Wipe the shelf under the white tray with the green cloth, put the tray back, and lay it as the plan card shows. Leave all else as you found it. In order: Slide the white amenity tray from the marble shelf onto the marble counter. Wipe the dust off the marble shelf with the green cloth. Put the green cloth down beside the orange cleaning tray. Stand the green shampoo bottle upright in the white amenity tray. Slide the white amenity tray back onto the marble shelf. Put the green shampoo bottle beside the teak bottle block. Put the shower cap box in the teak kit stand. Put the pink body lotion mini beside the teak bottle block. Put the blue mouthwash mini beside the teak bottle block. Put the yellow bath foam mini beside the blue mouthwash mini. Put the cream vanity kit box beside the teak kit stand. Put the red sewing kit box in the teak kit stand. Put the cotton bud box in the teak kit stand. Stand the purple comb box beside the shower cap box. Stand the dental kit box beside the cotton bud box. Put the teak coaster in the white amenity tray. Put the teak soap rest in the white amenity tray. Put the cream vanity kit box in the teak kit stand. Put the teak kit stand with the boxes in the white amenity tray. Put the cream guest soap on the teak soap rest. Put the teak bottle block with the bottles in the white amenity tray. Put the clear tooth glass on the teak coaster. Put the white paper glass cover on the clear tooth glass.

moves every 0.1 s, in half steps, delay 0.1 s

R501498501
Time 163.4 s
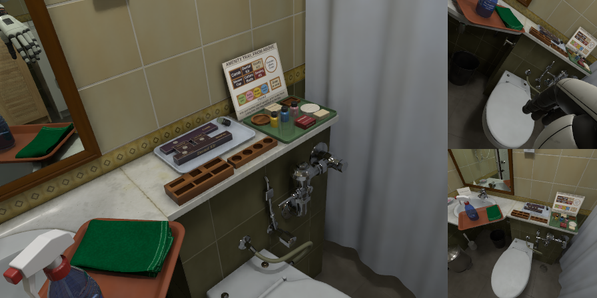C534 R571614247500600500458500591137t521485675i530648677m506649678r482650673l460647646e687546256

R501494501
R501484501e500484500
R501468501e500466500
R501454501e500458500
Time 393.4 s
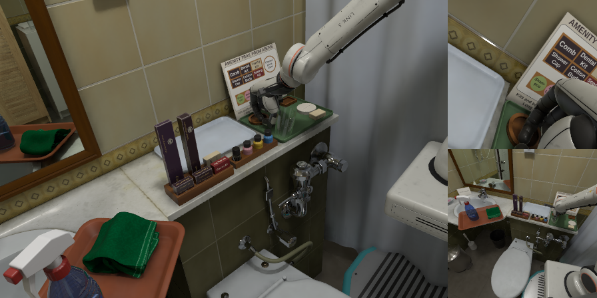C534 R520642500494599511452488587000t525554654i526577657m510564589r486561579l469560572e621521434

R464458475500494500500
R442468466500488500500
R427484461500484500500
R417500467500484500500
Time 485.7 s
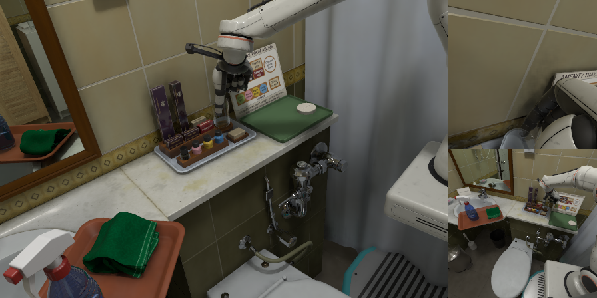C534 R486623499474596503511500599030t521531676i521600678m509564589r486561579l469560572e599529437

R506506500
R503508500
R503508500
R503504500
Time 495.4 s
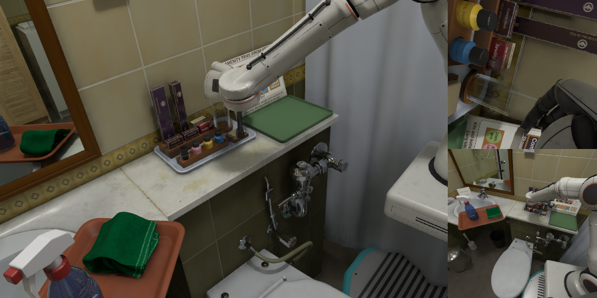C534 R494614499540540582410501544037t521527677i521606678m509564590r486560580l469559572e590534429

R443510487500484503500
R471524494500490503500
R493526498
R503512500
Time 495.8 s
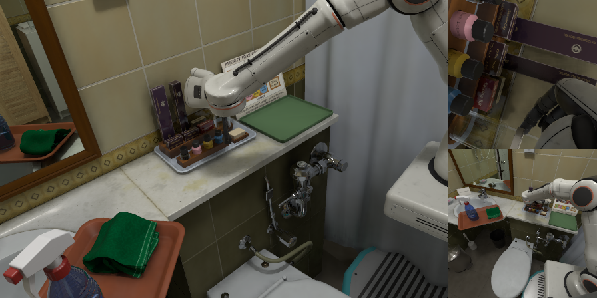C534 R485617497534540585407500537037t521527677i521606678m509564590r486560580l469559572e586537428

hold
R503500500500498500500
hold
hold
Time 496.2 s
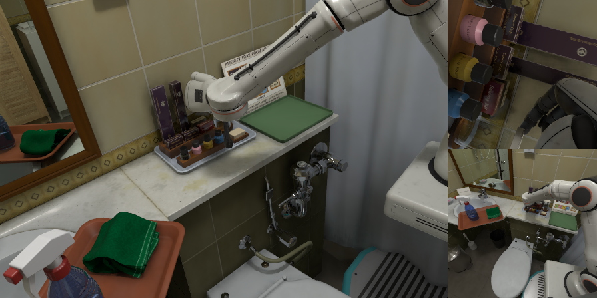C534 R485619497533540586407500536037t521527677i521606678m509564590r486560580l469559572e586536428

R507498510486500505500
R508498517473500508500
R508496517471500510500
R504498507477500510500
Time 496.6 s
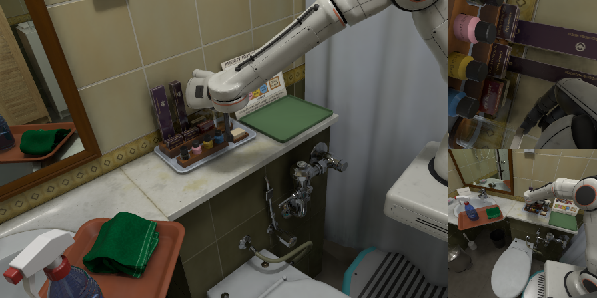C534 R486620499531554579407502536037t521527677i521606678m509564590r486560580l469559572e590534431

R501498499487500506500
R502498493
R500498492499500501500
R499500493
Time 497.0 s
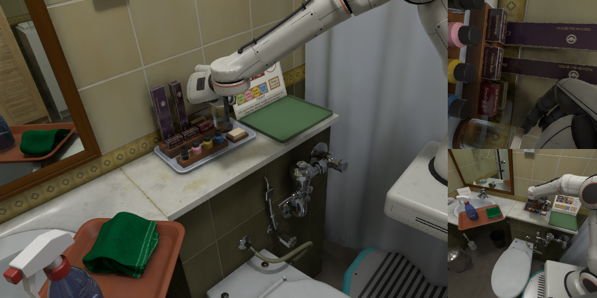C534 R486620498529559575407501536037t521527677i521606678m509564590r486560580l469559572e592533431

R499504493504500499500
R500508494512500495500
R502510496519500491500
R500512497522500491500
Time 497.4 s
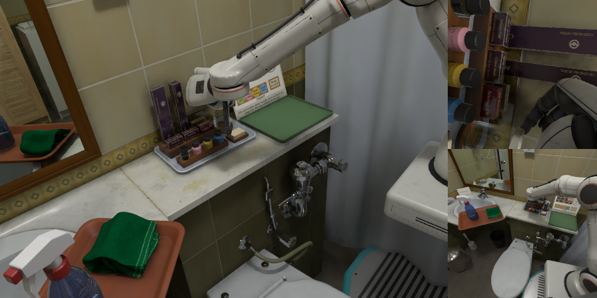C534 R485621497531552579407502536037t521527677i521606678m509564590r486560580l469559572e589535430

R501512499520500493500
R504510502516500494500
R504504502510500496500
R503500500
